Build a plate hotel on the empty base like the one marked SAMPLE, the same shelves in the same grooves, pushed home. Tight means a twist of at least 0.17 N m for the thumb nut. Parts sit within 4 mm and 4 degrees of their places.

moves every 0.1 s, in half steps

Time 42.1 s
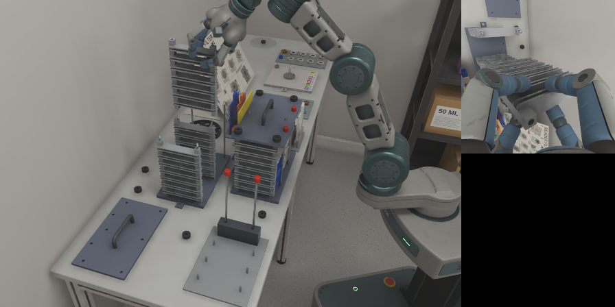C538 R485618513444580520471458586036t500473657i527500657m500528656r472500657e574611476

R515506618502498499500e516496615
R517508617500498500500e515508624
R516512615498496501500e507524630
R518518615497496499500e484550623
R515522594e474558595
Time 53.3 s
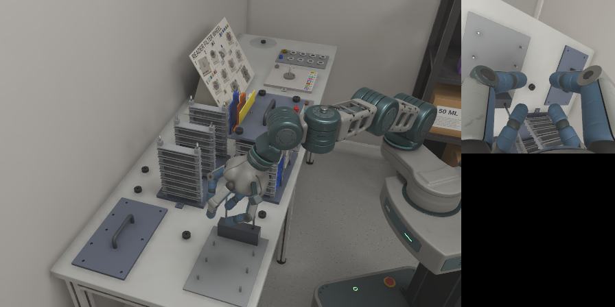C538 R499682429451587498435466568049t500466658i534500658m500534657r465500657e588635468

R544578415506496484500
R538570411505496487500e486530443
R528552420502498490500e482524444
R518530436501498493500e486518458
R508512464
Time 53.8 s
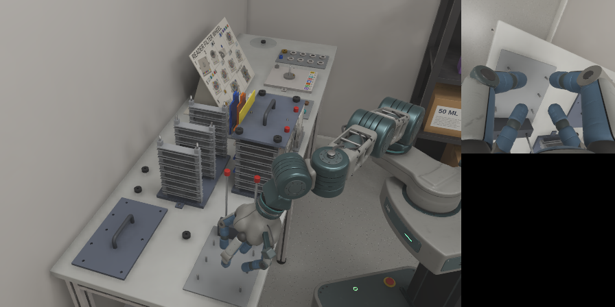C538 R507696409460592499430470565049t500466658i534500658m500534657r465500657e584641454

hold
hold
hold
B500500501
B499500509
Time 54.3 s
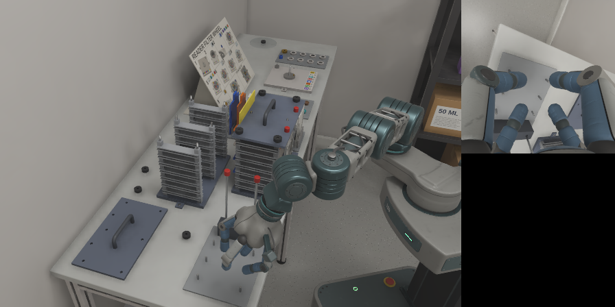C538 R507696408460592499430470565049t500466658i534500658m500534657r465500657e584641453

B498500525
R503500497 B497500543
B496500556
B496500563
R502500499 B496500564
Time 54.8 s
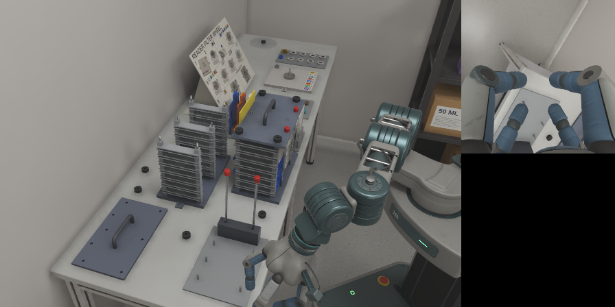C538 R524696380461592491419470550049t500466658i534500658m500534657r465500657e589641441

B495500560
R500500500 B496500550
B497500536
R496500502 B498500519
R497500503 B503500510
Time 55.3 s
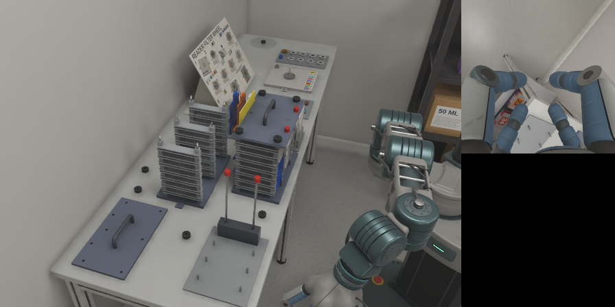C538 R540696362463592486413470538049t500466658i534500658m500534657r465500657e598641430

R497500503 B512500517
R497502499 B523501534
R500502496 B532501549
B537502556
R500500500 B537502558
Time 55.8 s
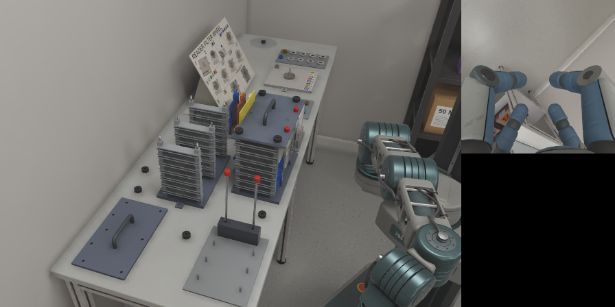C538 R547696334466592480407470523049t500466658i534500658m500534657r465500657e593641414

B533502552
B526501539
B516500521
R497500503 B506500504
R497498503 B502500492
